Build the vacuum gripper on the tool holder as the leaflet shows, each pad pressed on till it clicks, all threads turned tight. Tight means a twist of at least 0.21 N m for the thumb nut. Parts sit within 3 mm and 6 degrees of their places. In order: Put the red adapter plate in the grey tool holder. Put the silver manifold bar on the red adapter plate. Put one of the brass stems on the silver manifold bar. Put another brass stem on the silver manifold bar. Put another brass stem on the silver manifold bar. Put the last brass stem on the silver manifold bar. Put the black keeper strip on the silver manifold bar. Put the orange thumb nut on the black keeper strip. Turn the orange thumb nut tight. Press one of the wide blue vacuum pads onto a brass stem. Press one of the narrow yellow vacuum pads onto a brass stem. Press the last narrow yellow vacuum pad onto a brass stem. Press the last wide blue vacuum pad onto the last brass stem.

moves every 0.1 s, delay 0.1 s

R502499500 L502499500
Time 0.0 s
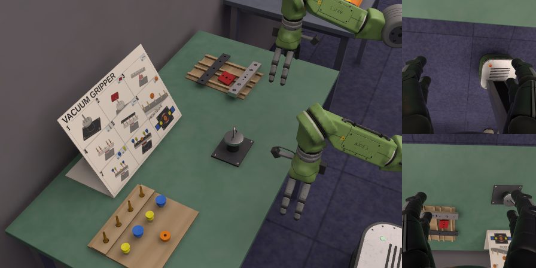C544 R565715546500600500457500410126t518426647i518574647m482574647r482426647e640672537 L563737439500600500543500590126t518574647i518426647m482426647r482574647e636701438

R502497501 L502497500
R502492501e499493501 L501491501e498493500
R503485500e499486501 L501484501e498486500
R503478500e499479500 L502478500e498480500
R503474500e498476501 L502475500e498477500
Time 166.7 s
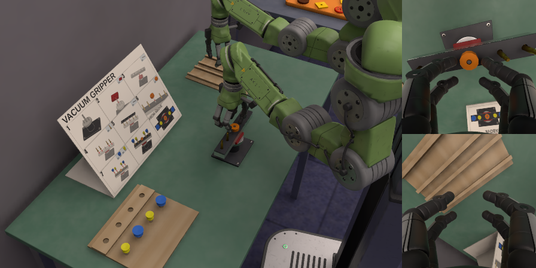C544 R515746602500600500538500408043t518470646i518529646m482530646r482471646e573690551 L522750519500600500439500421037t519526647i518473647m482475647r482525647e564693454

L498500493500461500500
L500501494500471500500
L500503496500485500500
L501505498500495500500
hold
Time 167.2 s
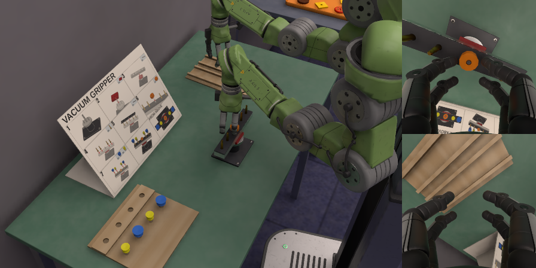C544 R515746602500600500538500408043t518470646i518529646m482530646r482471646e573690551 L521751517500600500488500401037t519526647i518474647m482475647r482525647e564690453

hold
hold
Lt500494500i500506500m500506500r500494500
L501499499500501500500t500488500i500511500m500511500r500489500
Lt500488500i500512500m500512500r500488500
Lt500495498i500507498m500506498r500494498
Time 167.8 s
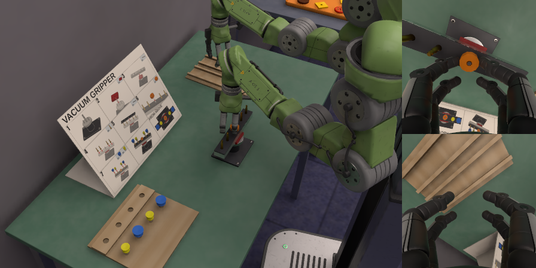C544 R515746602500600500538500408043t518470646i518529646m482530646r482471646e573690551 L521751517500600500487500401026t519521648i518478647m482481647r482519647e564691453

Lt500484492i500523489m500518490r500481490
Lt500474486i500537479m500530481r500470481
Lt499470484i500541476m500530481r500470481
Lt499469484i500542476m500526485
L500498499501501500500r500475485
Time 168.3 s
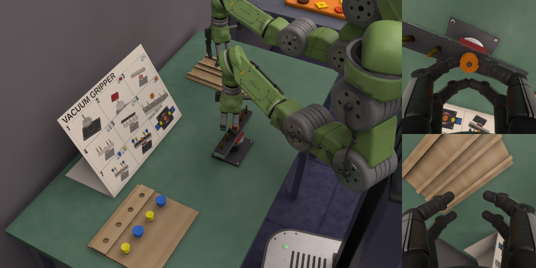C544 R515747602500600500538500408043t518470646i518529646m482530646r482471646e573690551 L522751517500600500487500401022t519519646i518480646m482495640r482505640e564691453

L499498500501505500500
L499498501500511500500m500525484
L500498502500516501500
L500498503500519501500
L499498503501519500500
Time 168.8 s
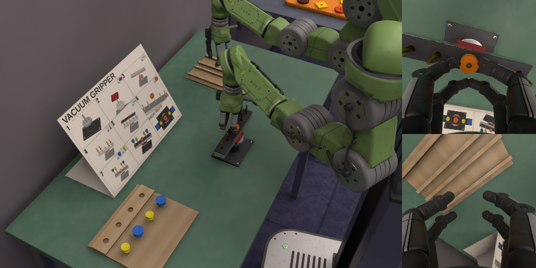C544 R515746602500600500538500408043t518470646i518529646m482530646r482471646e573690551 L522751518500600500469500405021t519518646i518482646m482495641r482505641e564691453

L498498503501517500500
L499498502500511500500
Le500504501
hold
hold
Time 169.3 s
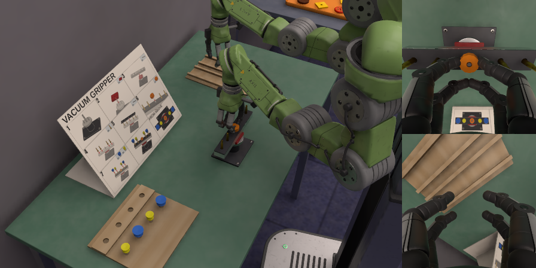C544 R515747602500600500538500408043t518470646i518529646m482530646r482471646e573690551 L522751518500600499451500413021t519518646i518482646m482495641r482505641e564692454

L500498500501506501500
L500498501501512501500
L501498502500517500500
L502498502500520500500
L502498501500520500500
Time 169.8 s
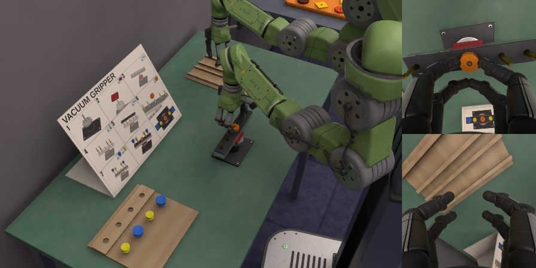C544 R515747602500600500538500408043t518470646i518529646m482530646r482471646e573690551 L522751519500600500436500423021t520518646i518482646m482495641r482505641e564693454

L503499500500517500500
L502499500500511500500
L502499499
hold
hold
Lt499484494i501523491m500514493r500486493
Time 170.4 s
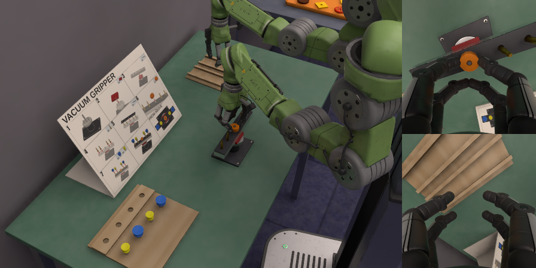C544 R515747602500600500538500408043t518470646i518529646m482530646r482471646e573690551 L523751520500600500423500436021t520519646i518481646m482495641r482505641e564694455

Lt500501500i500501500m500501500r500499500
Li500499500m500499500r500501500
Lt499501500i500499500m500499500r500501500
Lt500501499i500499499m500499499r500501499
Lt500502500i500498500m500498500r500502500
L500499499t499505500i500496500m500489502r500510502
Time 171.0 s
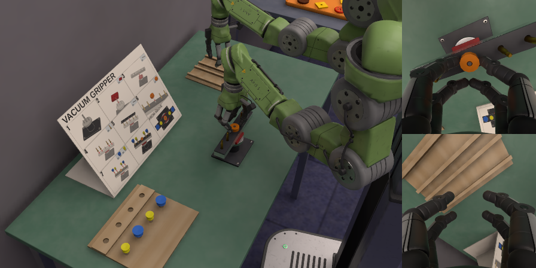C544 R515746602500600500538500408043t518470646i518529646m482530646r482471646e573690551 L523751520500600500422500437028t521522646i518478647m482493642r482508642e564694455

Lt498504500m500486503r500513503
Lt498501500i500499500m500487503r500512503
Lm500492502r500508502
L501494499m500495502r500505502
L501485499
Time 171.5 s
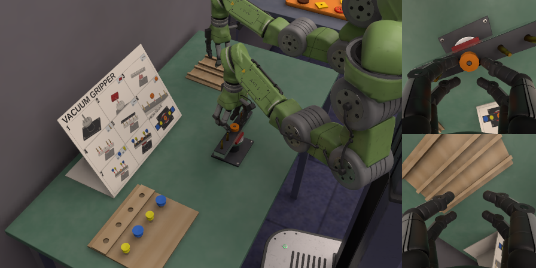C544 R515747602500600500538500408043t518470646i518529646m482530646r482471646e573690551 L523751520500600500422500438033t519525646i518475647m482478645r482522646e564694455

L499477497500501500500
L496474493500502500500
L491478487500505500500
L486486482500508500500
L481493476500510500500
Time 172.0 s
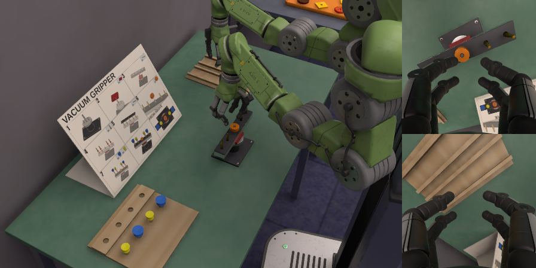C544 R515747602500600500538500408043t518470646i518529646m482530646r482471646e573690551 L520740517500600500418500442033t518525646i518475647m482476647r482524647e564689454

L476496470500513500500
L473499465500515500500
L470501463499516500500
L469503462499517500500
L469506462500517500500
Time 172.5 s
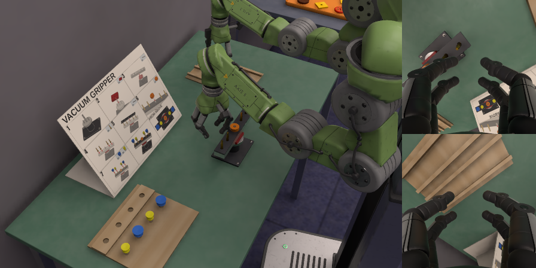C544 R515746602500600500538500408043t518470646i518529646m482530646r482471646e573690551 L505739500500600500406500466033t518525646i518475647m482476647r482524647e560691448

L469511462500517501500
L469514462500517501500
L469516462499517501500
L470516463499516501500
L470516463500516501500
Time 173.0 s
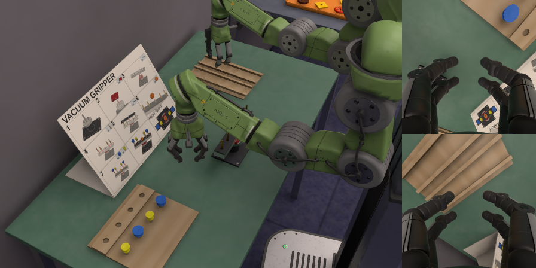C544 R515746602500600500538500408043t518470646i518529646m482530646r482471646e573690551 L487746479501600500400501498033t518525646i518476647m482476647r482524647e554696442

L470516463500517501500
L472515465500516501500
L476513470500513502500
L481510476500510502500
L487507484500507501500
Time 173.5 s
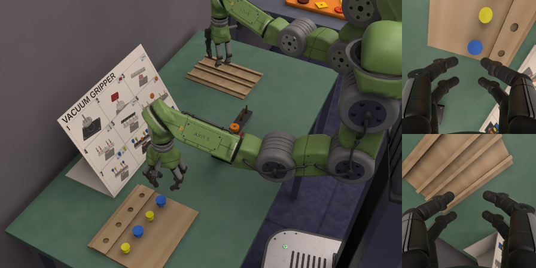C544 R515747602500600500538500408043t518470646i518529646m482530646r482471646e574690551 L472755462501600501403501526033t518525646i518476647m482476647r482524647e546701438

L493504490499505501500
L498501496
L500499499500500501500
hold
hold
Re499495501 L502507503t500504500i500495500m500495500r500505500e500497502
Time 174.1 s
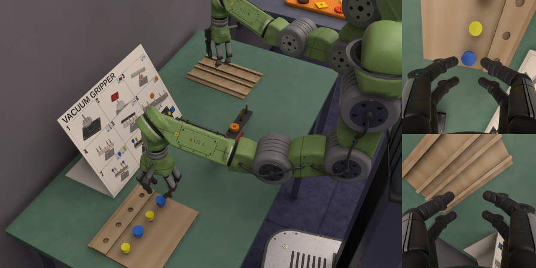C544 R515746602500600500538500408043t518470646i518529646m482530646r482471646e574690551 L469756458500600500405500531033t518525646i518476647m482476647r482524647e543702437

L504515507
L504521507i500496500
L504524505
L502520503
L501515500
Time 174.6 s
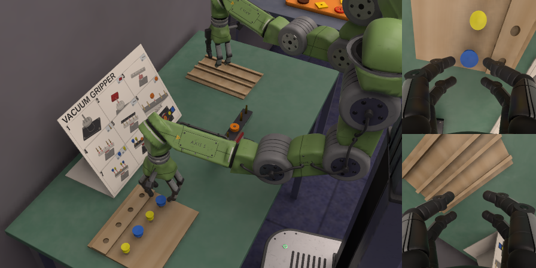C544 R515747602500600500538500407043t518470646i518529646m482530646r482471646e574689551 L470765461500600500405500531042t518529646i518471647m482471647r482529647e544703438

L501508499
hold
hold
hold
hold
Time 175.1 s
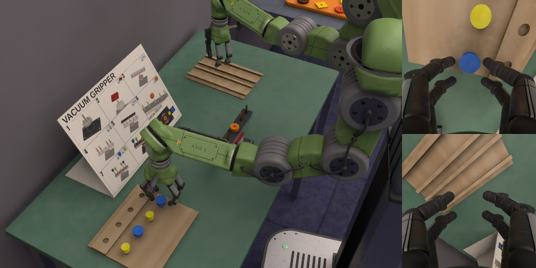C544 R515746602500600500538500408043t518470646i518529646m482530646r482471646e574689551 L470769461500600500405500531042t518529646i518471647m482471647r482529647e544704438

hold
hold
L500499500
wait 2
L501500499
hold
L501500499500499500500t500496500i500506500m500505500r500495500
L502501498
Lt500496500i500506500m500505500r500495500
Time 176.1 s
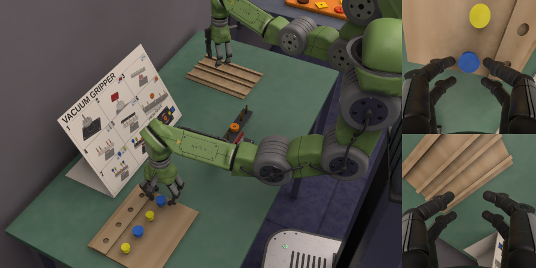C544 R515746602500600500538500408043t518470646i518529646m482530646r482471646e574689551 L470769462500600500405500531041t518528646i518471647m482471647r482529647e544704438

L501501499t500496500i500506500m500505500r500495500
Lt500496500i500506500m500505500r500495500
Lt500496500i500506500m500505500r500495500
L501499499t500501500i500501500m500505500r500495500
Lt500501500m500505500r500495500
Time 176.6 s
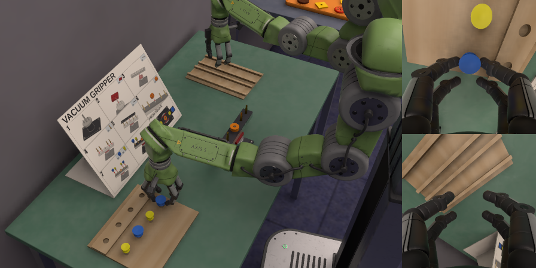C544 R515746602500600500538500408043t518470646i518529646m482530646r482471646e574689551 L470770461500600500405500530026t518522647i518480647m482480647r482520647e544705438

Lm500505500r500495500
Lm500505500r500495500
Lm500505500r500495500
Lm500505500r500495500
L501494499m500505500r500495500
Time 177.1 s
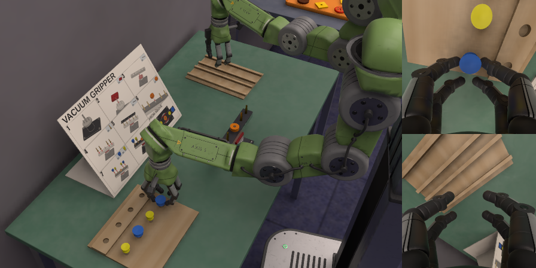C544 R515746602500600500538500408043t518470646i518529646m482530646r482471646e574689551 L470770461500600500405500531028t518523647i518480647m482487647r482513647e544705438

L501485499m500505500r500494500
L501478499m500505500r500494500
L501478499t500494499i500509497m500507497r500493497
L501484499t500483494i500526489m500522487r500479487
Lt500473487i500538478m500534475r500466475
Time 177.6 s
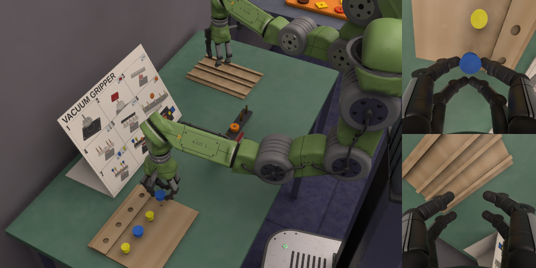C544 R515746602500600500538500408043t518470646i518529646m482530646r482471646e574689551 L470763461499600500405499530027t518523647i518480647m482493647r482507647e545702438

L500498500t500470485i500541475m500536472r500464472
Lt500470485m500536473r500464473
hold
Re499495501 L505497502e502494501
L511492507500501500500
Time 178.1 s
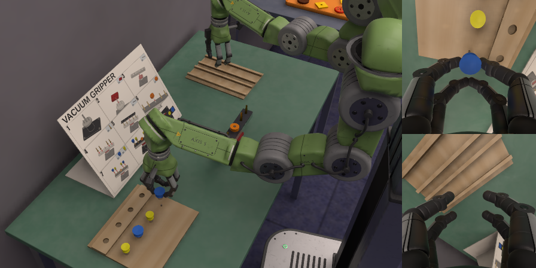C544 R515747602500600500538500408043t518470646i518529646m482530646r482471646e574689551 L470760461500600500405500531021t518520646i518483646m482495645r482504645e544702438

L519486514500502500500
L528482521500503500500
L532476526500504500500
L536474529500504499500
L537473531500504499500
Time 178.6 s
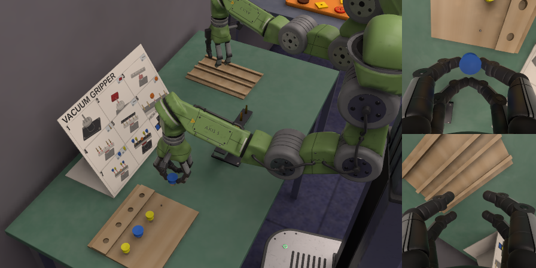C544 R515746602500600500538500408043t518470646i518529646m482530646r482471646e574688551 L481752470499600500406499535021t518520646i518483646m482495645r482504645e552699439

L537473531500504499500
L538472531500504499500
L538472531500504499500
L537474530500504499500
L536477528500504499500
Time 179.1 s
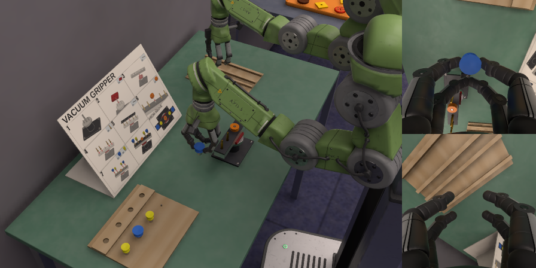C544 R515747602500600500538500408043t518470646i518529646m482530646r482471646e574688551 L500739486499600500409499541021t518520646i518483646m482495645r482504645e562693442

L531482524500504498500
L524486519
L516494513501502499500
L510505507
L506508502
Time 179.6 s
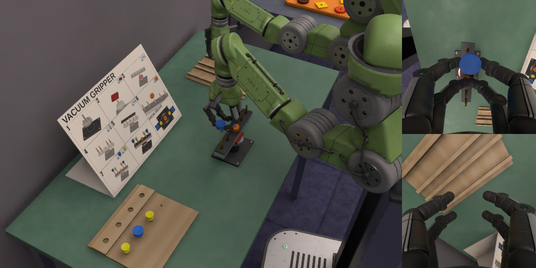C544 R515747602500600500538500408043t518470646i518529646m482530646r482471646e573688551 L516729500499600500412500547021t518520646i518483646m482495645r482504645e566687444

hold
L501501499
L501500499
hold
Re499494501 L501504499
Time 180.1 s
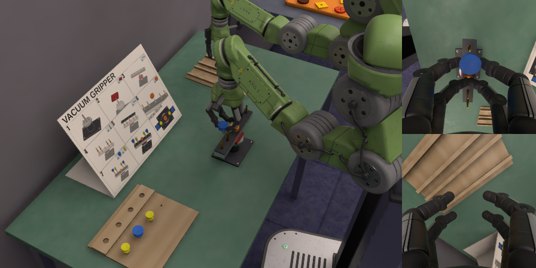C544 R515746602500600500538500408043t518470646i518529646m482530646r482471646e574688551 L517732500500600500412500547021t518520646i518483646m482495645r482504645e566689444

L500511498
L500516498
L500519498501500501500
L500516498
L501511498
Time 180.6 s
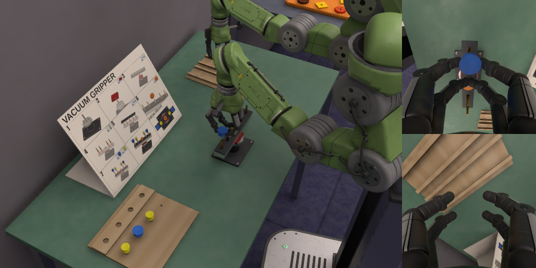C544 R515747602500600500538500407043t518470646i518529646m482530646r482471646e574687551 L517737500500600500412500547021t518520646i518483646m482495645r482504645e567692443

L501505499
L501502499
hold
hold
L501504499
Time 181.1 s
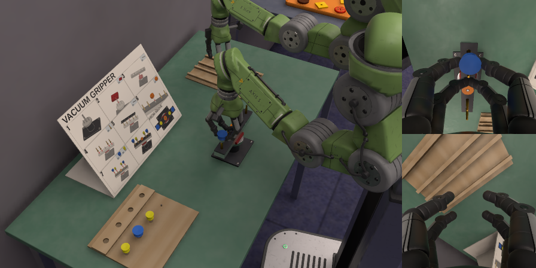C544 R515746602500600500538500408043t518470646i518529646m482530646r482471646e574687551 L517741500499600501412499547021t518520646i518483646m482495645r482504645e567694443

L501506499
L501507498
L501508498
L501510498
L501511498
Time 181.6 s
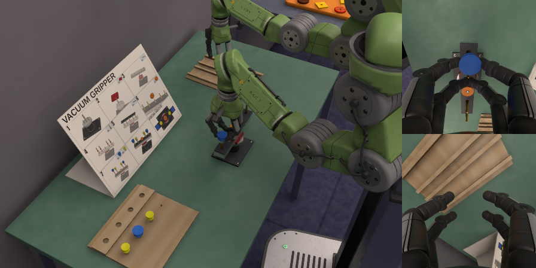C544 R515746602500600500538500408043t518470646i518529646m482530646r482471646e574687551 L517742500499600501412498547021t518520645i518483645m482495645r482504645e567694443

hold
hold
L502503498
L501500498
L501499498
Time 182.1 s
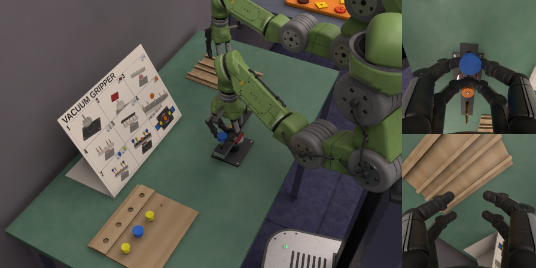C544 R515746602500600500538500408043t518470646i518529646m482530646r482471646e573687551 L517743500499600501412498547021t518520645i518483646m482495645r482504645e568695443

L501497499
hold
hold
Lt500478490i500532484m500529481r500471481
Lt500492497i500512496m500511495r500489495
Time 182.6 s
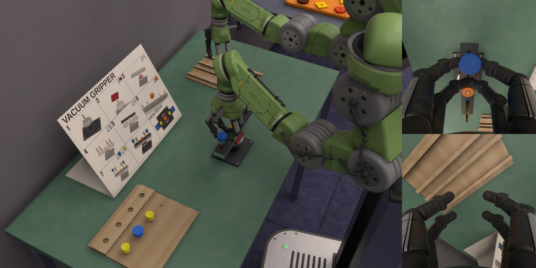C544 R515747602500600500538500408043t518470646i518529646m482530646r482471646e574687551 L517743500499600501412499547021t518520645i518482646m482495645r482504645e568695443

Lt500501500i500500501m500499500r500501500
Lt500501500i500499500
Lt500501500m500499500r500501500
Lt500501500i500499499m500499500r500501500
L501499498t500505500i500495499m500493500r500507500
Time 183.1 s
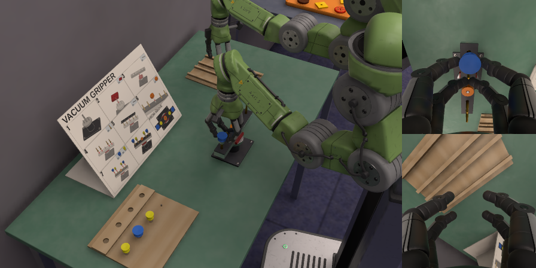C544 R515746602500600500538500408043t518470646i518529646m482530646r482471646e574687551 L517743500499600501412499547027t518522646i518480647m482493646r482507646e568694443

Lt500512500i500490499m500483500r500517500
Lt500509501i500492501m500482501r500519501
Lt500503501i500497501
L501498499t500498500m500493500
L500490499t500496500i500501500m500497500
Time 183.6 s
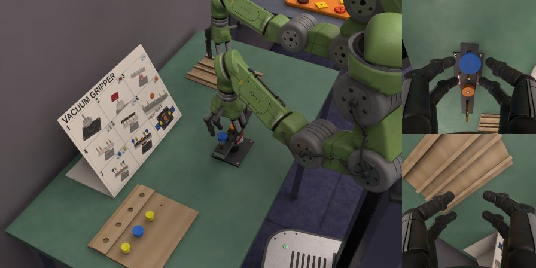C544 R515746602500600500538500408043t518470646i518529646m482530646r482471646e574687551 L517742500499600501412499547045t518532647i518471647m482474646r482526647e568694442

L499482497t500496500
L495480492500499500500r500501500
L490482487500498500500t500499500
L484489482499497500500
L479497477499496500500
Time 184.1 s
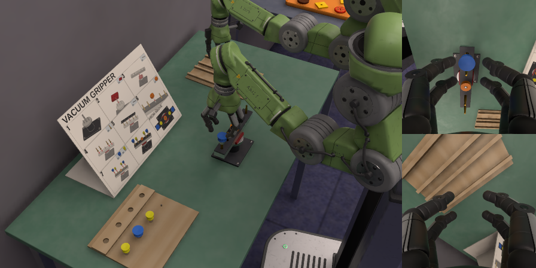C544 R515747602500600500538500408043t518470646i518529646m482530646r482471646e574687551 L514734498499600501411499546040t518528647i518472647m482473646r482528647e567690442

L472501471500495500500
L468505465500494500500
L466511462500493500500
L465516462500493501500
L465518463499494501500
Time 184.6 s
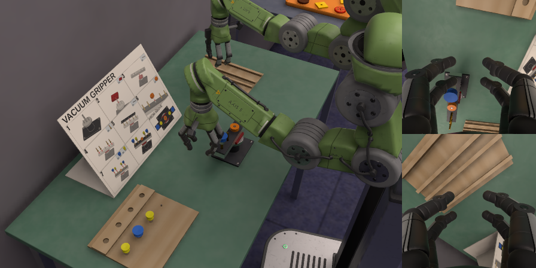C544 R515747602500600500538500408043t518470646i518529646m482530646r482471646e574687551 L497737480500600501406500535040t518528647i518472647m482473646r482528647e561691440

L465518464499494501500
L465519463500493501500
L465520463500493501500
L466519463499494501500
L466518464499494501500
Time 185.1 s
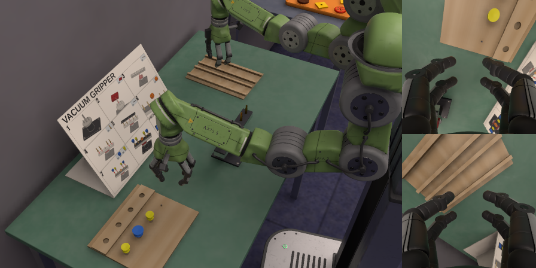C544 R515747602500600500538500408043t518470646i518529646m482530646r482471646e574687551 L477748460501600500403501523040t518528647i518472647m482473646r482528647e551695437

L470516468500494501500
L475514473500495501500
L482510480500497502500
L488506487500498502500
L495502494
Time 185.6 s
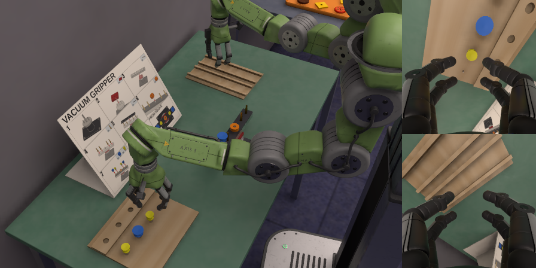C544 R515746602500600500538500408043t518470646i518529646m482530646r482471646e574687551 L463756446501600500401501515040t518528647i518472647m482473646r482528647e539696433

hold
hold
hold
L501507504t500498500i500503500m500502500r500498500
L502515508t500494499i500508498m500507499r500492498
